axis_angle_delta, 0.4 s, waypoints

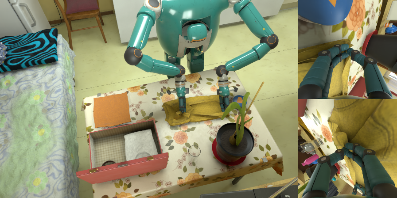R 470 -150 41, 65 -3 -76, -72 28 -63, 0, tips 0 -5 145, 12 3 147, -12 2 146. L 520 99 29, 75 -4 -66, 66 -3 75, 0, tips 0 7 146, 12 -5 146, -12 -3 146. Base. Camera 1165 -416 1290, -55 6 -84, 18 98 -5

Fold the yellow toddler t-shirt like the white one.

right position: -0.5 0.0 0.2; rotation: -0.01 1.00 0.02 0.9; thumb: 0.0 2.7 -1.8; index: 0.0 -2.3 -1.3; middle: 0.0 -2.0 -1.3
left position: -0.6 0.0 0.2; thumb: 0.0 -3.1 -2.0; index: 0.0 2.3 -1.3; middle: 0.0 2.3 -1.3
base: 0.0 0.0 0.0
